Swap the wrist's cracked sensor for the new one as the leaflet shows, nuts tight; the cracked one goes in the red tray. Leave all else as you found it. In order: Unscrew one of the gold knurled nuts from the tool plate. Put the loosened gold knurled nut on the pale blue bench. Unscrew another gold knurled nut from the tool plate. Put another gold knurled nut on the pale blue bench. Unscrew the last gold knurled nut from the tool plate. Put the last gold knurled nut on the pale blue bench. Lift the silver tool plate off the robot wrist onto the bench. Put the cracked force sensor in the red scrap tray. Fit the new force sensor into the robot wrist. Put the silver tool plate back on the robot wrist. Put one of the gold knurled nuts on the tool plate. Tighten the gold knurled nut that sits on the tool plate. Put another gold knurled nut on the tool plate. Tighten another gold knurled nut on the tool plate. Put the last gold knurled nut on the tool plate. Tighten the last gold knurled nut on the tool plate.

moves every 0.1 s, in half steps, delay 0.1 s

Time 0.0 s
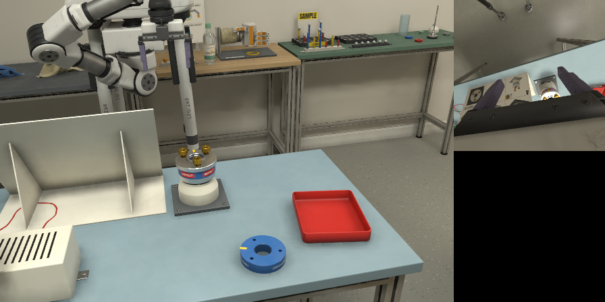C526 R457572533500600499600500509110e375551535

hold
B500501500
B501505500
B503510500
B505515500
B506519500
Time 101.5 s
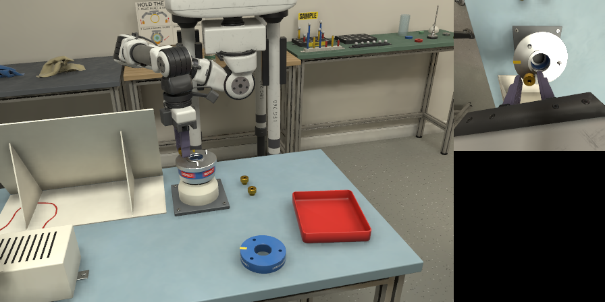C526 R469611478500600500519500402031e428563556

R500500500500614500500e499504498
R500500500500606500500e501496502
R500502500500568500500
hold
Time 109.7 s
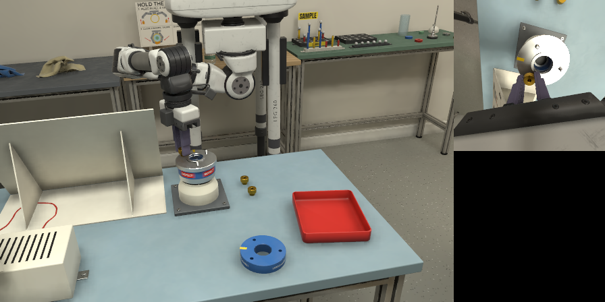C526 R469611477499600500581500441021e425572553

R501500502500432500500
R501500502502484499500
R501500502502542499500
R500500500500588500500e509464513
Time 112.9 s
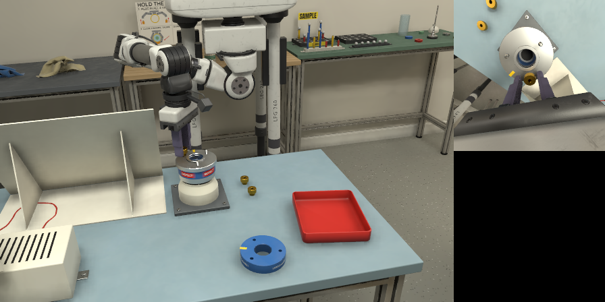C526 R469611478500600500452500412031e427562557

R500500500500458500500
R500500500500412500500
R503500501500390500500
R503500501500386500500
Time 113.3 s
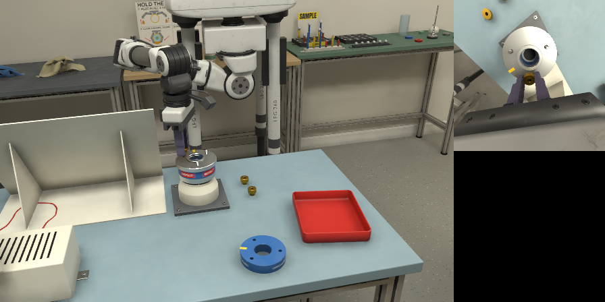C526 R469611477500600500500500400021e426568555

R503500501502384499500e495524492
R501500502502384499500e498510497
R501500502502384499500e497508499
R501500502502392499510e501496502
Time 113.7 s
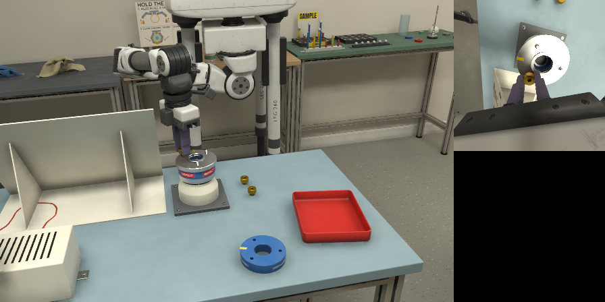C526 R469611477500600500574500433021e425572553

R503500501502432499500
R503500501502484499500
R501500502500542500500
R498500501500588500500e507464515
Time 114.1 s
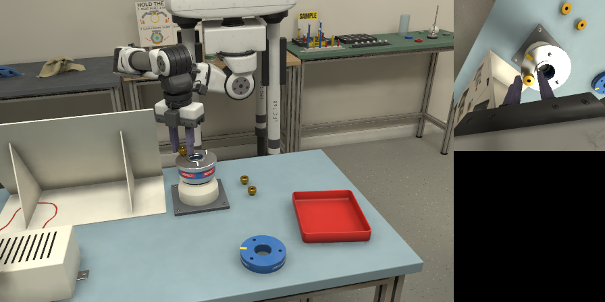C526 R469611477500600500580500439031e426570554

R500500500500610500500
R500500500500614500500
R500500500500614500500e506484506
R500500500500614500500e502492503
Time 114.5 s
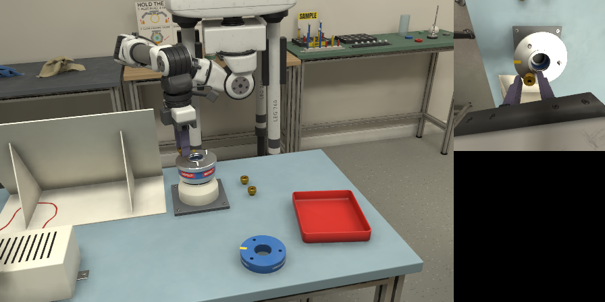C526 R469611478500600500519500402031e428562556

R500500500500614500500e499504498
R500500500500606500500e501498502
R500500500500568500500
hold
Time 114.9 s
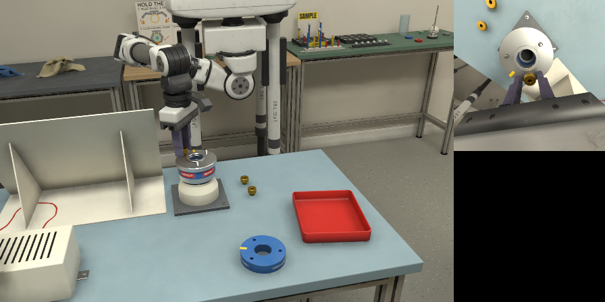C526 R469611477500600500452500413031e428562557

R500500500500504500500
hold
R500500500500500500478
hold
R500500500500490500500
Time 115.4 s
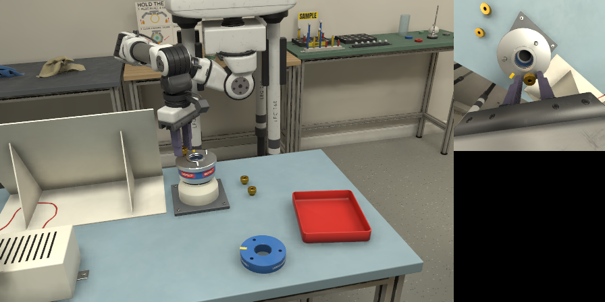C526 R469611478500600500450500414031e428562557

R500500500500452500500
R500500500500412500500
R501500502500392500500
R501500502500386500500
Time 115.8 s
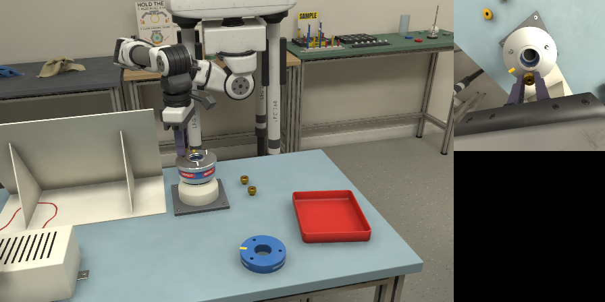C526 R469611477500600500500500400020e426567555

R501500502502386499500
R501500502502386499500e497512495
R501500502502386499500e500498500
R501500502502392499500e503484505
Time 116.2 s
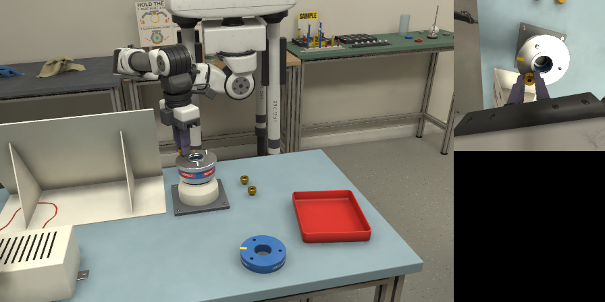C526 R469611477499600500574500433020e425571553

R501500502502432499500e503486505
R501502502502474499500
hold
hold
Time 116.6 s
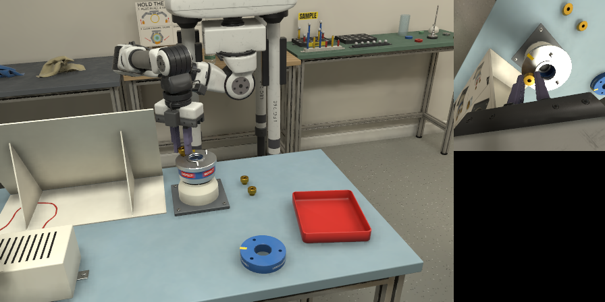C526 R469611477499600500591500459020e426570554

R501502502502502499511
R501502502502510499500
R501500502500548500500
R500500500500588500500
R500500500500610500500e511458514
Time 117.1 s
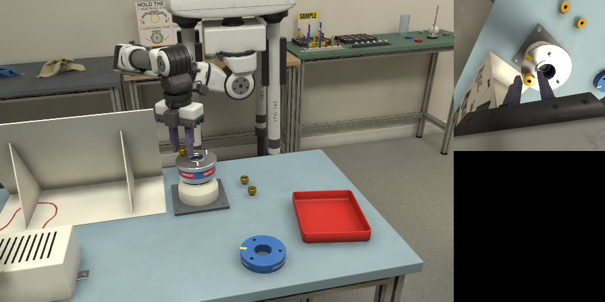C526 R469611478499600500580500439031e426567555

R500500500500614500500e508472509
R500500500500614500500e505486504
R499500498500614500500e500500500
R500500500500614500500e500500500
